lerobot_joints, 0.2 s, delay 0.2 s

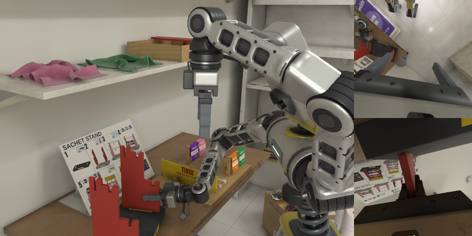R joints 52 47 -96 109 -30 -78 110, 521 -214 94, 97 -17 -20, 17 99 0, 12. L joints -14 146 51 84 -35 111 -141, 339 219 543, 0 0 -100, 0 100 0, 110. Torso joints 456. Base. Camera 373 902 774, 3 -95 -31, -100 -4 1
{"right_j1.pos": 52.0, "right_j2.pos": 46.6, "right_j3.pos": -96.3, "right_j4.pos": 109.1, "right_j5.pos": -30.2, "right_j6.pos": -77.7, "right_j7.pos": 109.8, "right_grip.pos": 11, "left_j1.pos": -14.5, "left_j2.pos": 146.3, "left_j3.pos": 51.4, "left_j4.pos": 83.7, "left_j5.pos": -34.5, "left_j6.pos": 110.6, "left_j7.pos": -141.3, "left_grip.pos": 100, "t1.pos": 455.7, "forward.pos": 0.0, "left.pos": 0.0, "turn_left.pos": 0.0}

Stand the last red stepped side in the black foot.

{"right_j1.pos": 52.0, "right_j2.pos": 46.7, "right_j3.pos": -96.3, "right_j4.pos": 109.2, "right_j5.pos": -30.2, "right_j6.pos": -77.6, "right_j7.pos": 109.9, "right_grip.pos": 33, "left_j1.pos": -14.5, "left_j2.pos": 146.3, "left_j3.pos": 51.4, "left_j4.pos": 83.6, "left_j5.pos": -34.5, "left_j6.pos": 110.6, "left_j7.pos": -141.3, "left_grip.pos": 100, "t1.pos": 455.6, "forward.pos": -0.2, "left.pos": 0.0, "turn_left.pos": 0.0}
